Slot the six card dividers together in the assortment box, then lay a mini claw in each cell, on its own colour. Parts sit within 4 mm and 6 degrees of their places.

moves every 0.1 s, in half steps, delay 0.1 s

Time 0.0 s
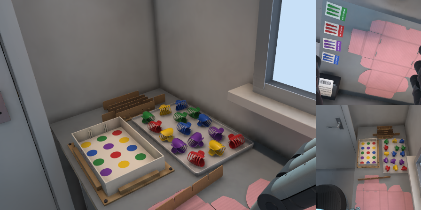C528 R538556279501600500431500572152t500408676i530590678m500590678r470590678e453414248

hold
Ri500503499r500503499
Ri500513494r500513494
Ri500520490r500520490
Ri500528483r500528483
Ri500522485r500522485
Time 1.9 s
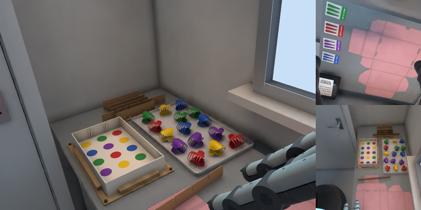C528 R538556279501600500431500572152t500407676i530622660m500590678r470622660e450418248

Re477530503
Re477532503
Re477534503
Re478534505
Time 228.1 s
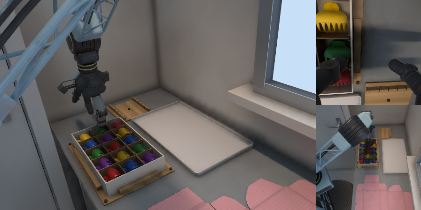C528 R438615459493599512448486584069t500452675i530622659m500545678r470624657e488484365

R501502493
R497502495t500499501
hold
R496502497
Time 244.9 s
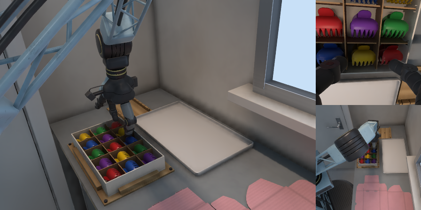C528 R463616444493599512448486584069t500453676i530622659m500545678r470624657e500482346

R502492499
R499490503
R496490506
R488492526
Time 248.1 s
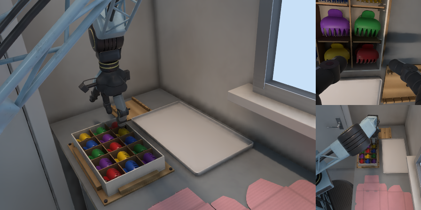C528 R455613455493599512448486584070t500452676i530622659m500545678r470624657e496484355

R473502558e487526549
R484504535e490516530
R494506514e496508513
R502506499
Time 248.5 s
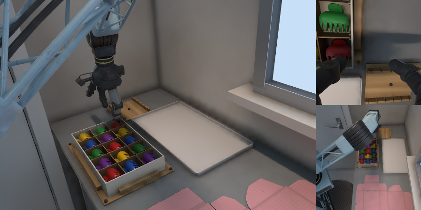C528 R450613467492599511448486584070t500452676i530622659m500545678r470624657e493489365

R504504496
R500506496
R499506498
R500504496
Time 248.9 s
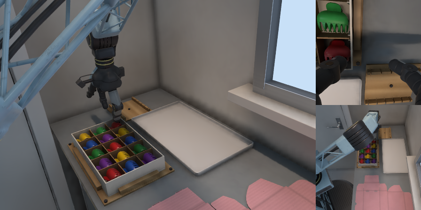C528 R450615467493599512448486584070t500452676i530622659m500545678r470624657e494490365

R501504493
hold
R498504496
R496502497
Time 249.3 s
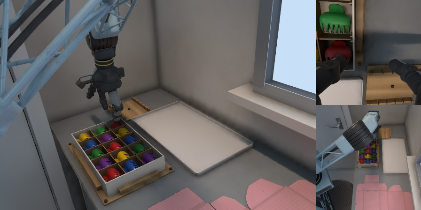C528 R450615466493599511447487584069t500452676i530622659m500545678r470624657e493489365

R496502496
R496500497
Rt500500501
R497498499
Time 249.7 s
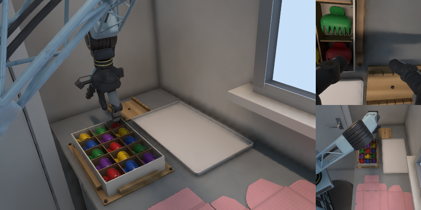C528 R450615465493599511447487584069t500452676i530622659m500545678r470624657e493489365

R498494496
R500484496
R504474489500500500500
R518462464496500497500t500500499
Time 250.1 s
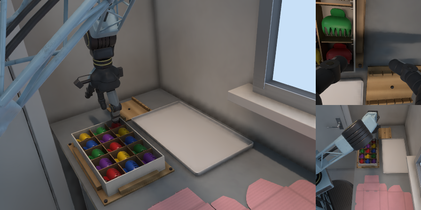C528 R449613465493599512448486584070t500452676i530622659m500545678r470624657e493488364

R533458432494500496500e507458438
R545456403491500496500e510450419
R553460388488500495500e508448409
R556460384487500493500e500446406
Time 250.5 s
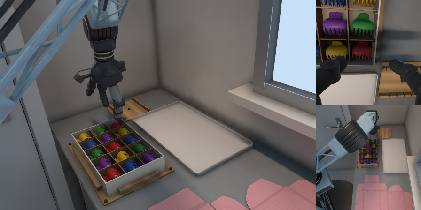C528 R455605452495600508447490584069t500452676i530622659m500545678r470624657e494479352

R553464388487500493500e495450411
R541474417491500496500
R524484450492500497500
R512494478
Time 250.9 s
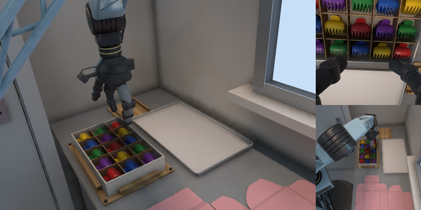C528 R466598431500600502447498585069t500452676i530622659m500545678r470624657e493469334

hold
hold
hold
R488500511501500502500
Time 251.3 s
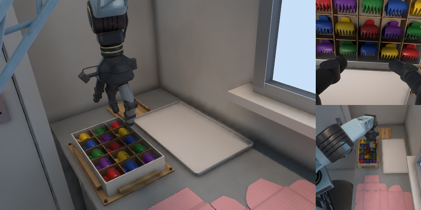C528 R467597428500600500447500585069t500452676i530622659m500545678r470624657e493468332

R473502522504500503500
R449510546509500504500
R427522564513500507500e498522555
R418548573513500507500e501538573
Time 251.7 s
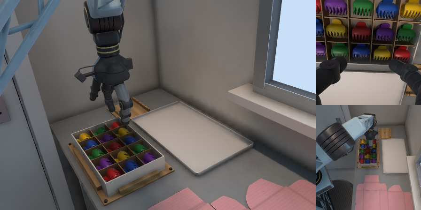C528 R462598433498600503447497585069t500452676i530622659m500545678r470624657e492469336

R423572570513500507500e501546582
R445570550510500506500
R468550525
R488528508505500502500
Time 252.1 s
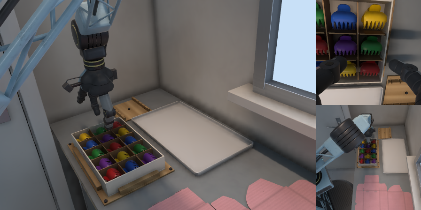C528 R447610446493599510448488584069t500452676i530622659m500545678r470624657e492477352

R499514503
R501506497
R503504496
R501506497
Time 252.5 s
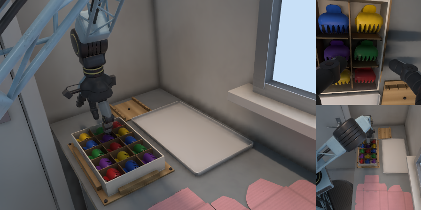C528 R445614447493599512448486584069t500452676i530622659m500545678r470624657e492479354

R501506497
R500506496
R501506493
R499504494t500499501
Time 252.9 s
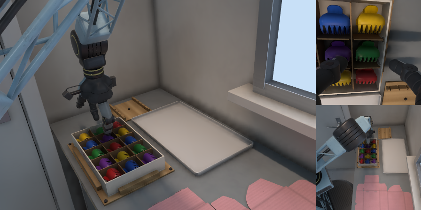C528 R445615447493599512447486584069t500453675i530622659m500545678r470624657e492479354

hold
R496504497t500498501
R498502496
R498500496
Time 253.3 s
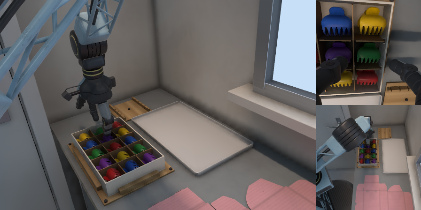C528 R445615446493599512447487584068t500454676i530622659m500545678r470624657e491478354

R499500498t500497501
R497498499
R496498497
R498496496
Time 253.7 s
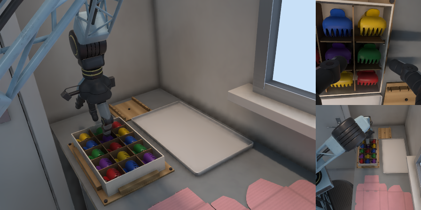C528 R445615446493599512447486584070t500452676i530622659m500545678r470624657e491478354

R504492494
R520492477t500501500
R535494458t500501499e519490457
R542498450e522490451
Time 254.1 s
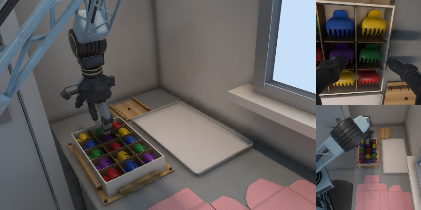C528 R446614444493599512447486584071t500451677i530622659m500545678r470624657e491476351

R536502455e517492458
R520504474
R508506489
R502506499
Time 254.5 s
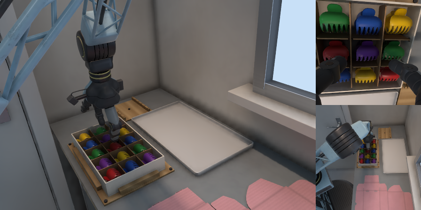C528 R453614435493599512448486584070t500452676i530622659m500545678r470624657e495474342

R502506499
R501506497
R501506497
R501506497
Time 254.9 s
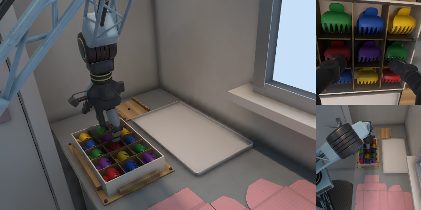C528 R453615434493599512448486584070t500452676i530622659m500545678r470624657e495475343

R502506495
R499504494t500500501
hold
R496504497t500499501
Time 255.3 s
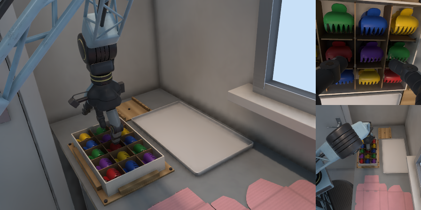C528 R454615434493599512447487584069t500453675i530622659m500545678r470624657e495474343

R496502497
hold
R496500497
R498498496t500498500
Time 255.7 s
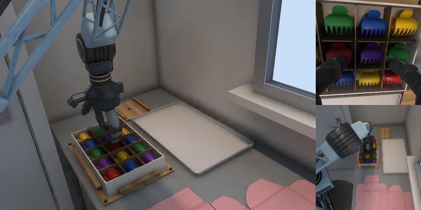C528 R453615433493599512447487584069t500453676i530622659m500545678r470624657e494474343

R498498496
Rt500499500
hold
Rt500501500
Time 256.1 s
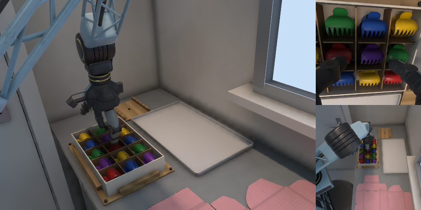C528 R453615433493599512448486584070t500452676i530622659m500545678r470624657e494474342

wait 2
R500496500
R506492499
R533492499
R562496498
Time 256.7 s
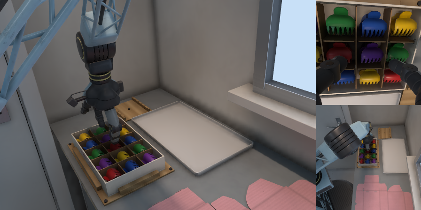C528 R453614433493599512448486584070t500452676i530622659m500545678r470624657e494473341

R579500496e538522465
R579502496
R552506496
R521510498
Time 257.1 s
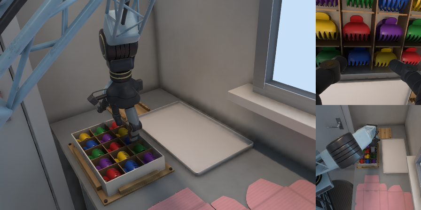C528 R469614432492599512448486584070t500452676i530622659m500545678r470624657e501477335

R503510501
R500510500
hold
R501506497
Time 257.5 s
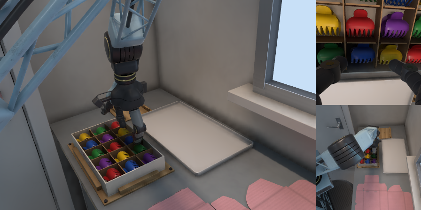C528 R470616432493599512448486584069t500453676i530622659m500545678r470624657e502478335

R503504496t500499500
hold
R501500497t500498500
R501494497
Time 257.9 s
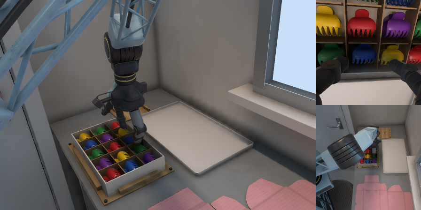C528 R470616431493599512448486584068t500454676i530622659m500545678r470624657e502478335

R500490500t500497500
R496490504t500499500
R479492515
R463492528
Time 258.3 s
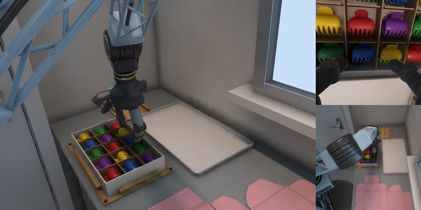C528 R470614432493599512448486584070t500452676i530622659m500545678r470624657e502477334

R452500538e488508542
R452508538
R466514526
R484512513
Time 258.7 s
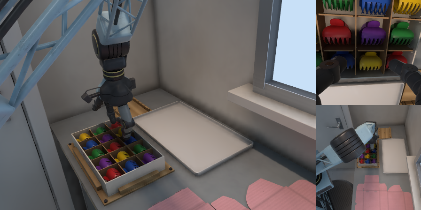C528 R461615439493599512448486584070t500452676i530622659m500545678r470624657e499478342

R496512502
R503508501
R503504501
R505504502
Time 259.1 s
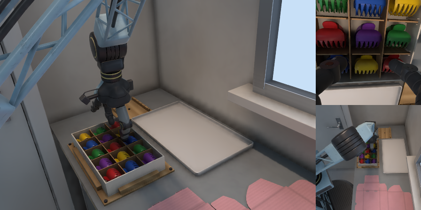C528 R460616440493599512448486584069t500452675i530622659m500545678r470624657e498479345

R505502502
R504502503t500500501
R501502502
R500494500
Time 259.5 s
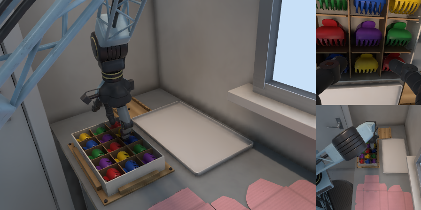C528 R460616440493599512448487584069t500452676i530622659m500545678r470624657e498479345

R501480497500500500500
R505462488497500499500
R518434464490500494500e487464457
R531418442484500490500
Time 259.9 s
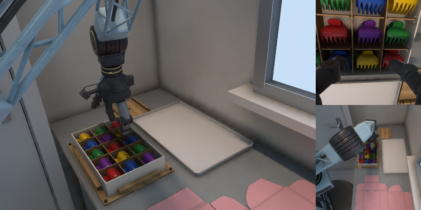C528 R461611439494599510448488584069t500452676i530622659m500545678r470624657e497477343

R531428442484500490500
R523452457487500493500
R512478480492500497500
R505492493
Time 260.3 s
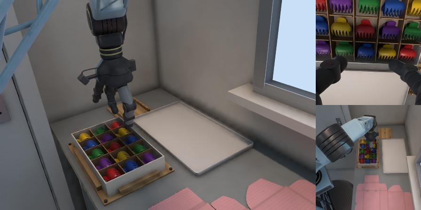C528 R467598428500600501447499585069t500452676i530622659m500545678r470624657e493468333

hold
hold
R488500511
R474502524504500503500
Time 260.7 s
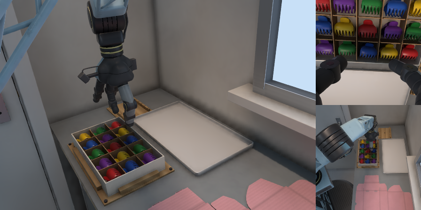C528 R467598428500600500447500585069t500452676i530622659m500545678r470624657e492468332

R449510546509500504500e500514536
R430522562513500507500e499522552
R420548572513500507500e498534572
R422570568513500507500e499544581
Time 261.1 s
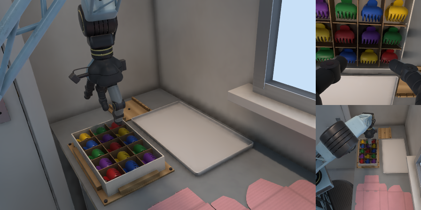C528 R455601438496600506447493585069t500452676i530622659m500545678r470624657e492470340

R445568546510500506500
R470550524
R488528508
R499514503503500501500
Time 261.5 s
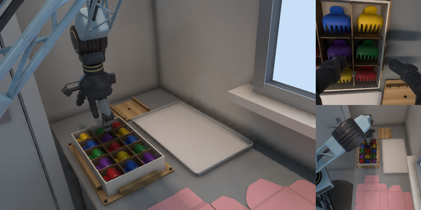C528 R445613447493599511448487584069t500452676i530622659m500545678r470624657e492478353

R501504497
R503504496
R501506497
R501506497
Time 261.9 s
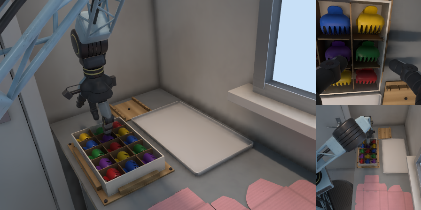C528 R445615447493599512448486584069t500452676i530622659m500545678r470624657e492479354

R502506495
R501504493t500499499
R501504493
R498504496
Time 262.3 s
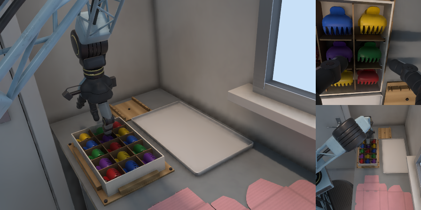C528 R446615446493599511448487584069t500453676i530622659m500545678r470624657e492478354

R498502496t500499500
R496500497
Rt500499501
R497498499
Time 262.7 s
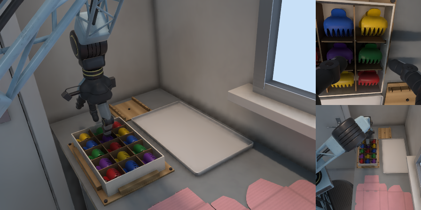C528 R445615445493599512448486584070t500452675i530622659m500545678r470624657e491478354

R498498496
R498496496
R499494498t500501500
R505492497
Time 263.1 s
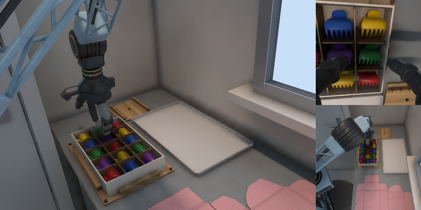C528 R445614445493599512448486584070t500451676i530622659m500545678r470624657e491477353

R528494484
R556494469e527498455
R579496458e538500438
R592500451e542502432
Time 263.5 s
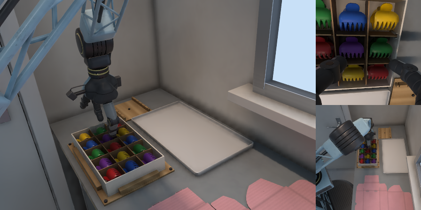C528 R452613441493599512448486584070t500452676i530622659m500545678r470624657e493476348

R587502454e536502435
R574504460e529504447
R544508476
R518510491
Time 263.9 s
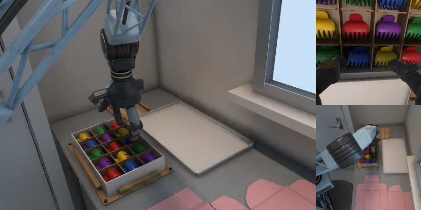C528 R469614432492599512448486584070t500452676i530622659m500545678r470624657e501477335

R502510499
R500510500
hold
R501506497
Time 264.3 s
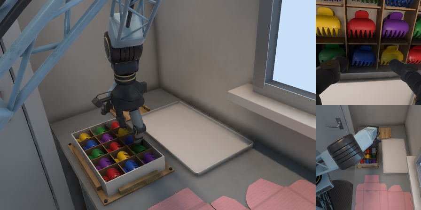C528 R470615431493599512448486584069t500453676i530622659m500545678r470624657e502478334

R503506496
Rt500499500
R503500496
R501496497t500497501
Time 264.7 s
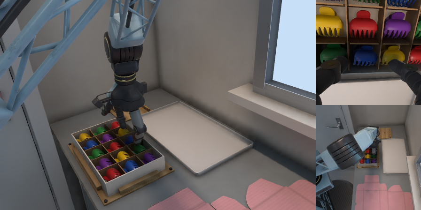C528 R470616431493599511448487584067t500454675i530622659m500545678r470624657e502478334

hold
R500498500t500497501
hold
Rt500498500
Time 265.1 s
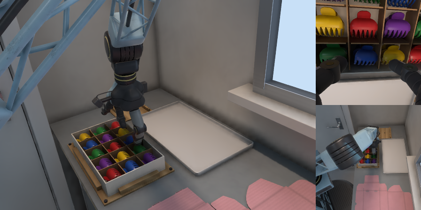C528 R471615431493599512448486584070t500452676i530622659m500545678r470624657e502477334

hold
hold
R498496501t500499500
R494492505
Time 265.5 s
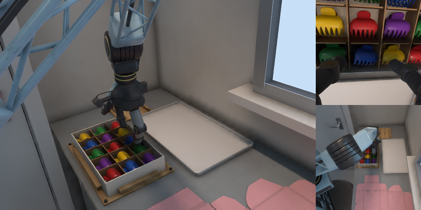C528 R471615431493599512448486584070t500451676i530622659m500545678r470624657e502477334

R480490522t500501500
R464494536
R455504543e488512547
R457510540e490516547
